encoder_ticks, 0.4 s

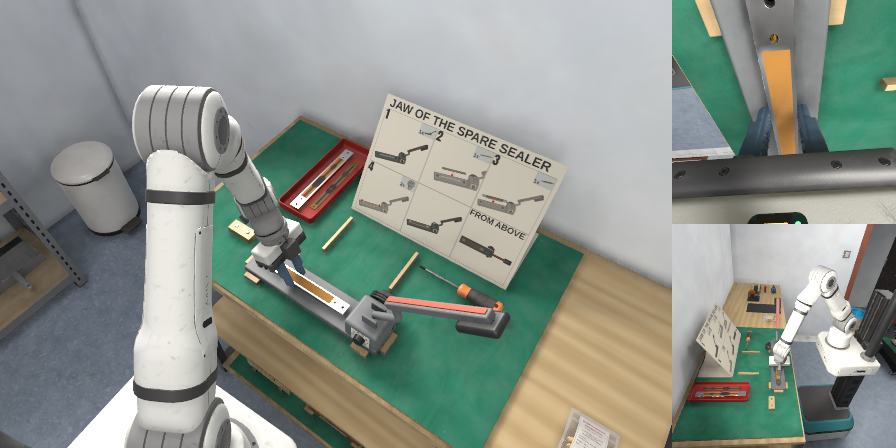R joints -27 39 118 -28 36 145, 464 140 51, -2 -32 -95, 100 -5 0, 27. Torso joints 532. Base. Camera 31 -288 978, 51 36 -78, 55 -84 -3
1736,2493,3392,1731,2457,3697,27,532,0,0,2048

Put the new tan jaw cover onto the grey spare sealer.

1736,2495,3393,1728,2454,3700,42,532,0,0,2048
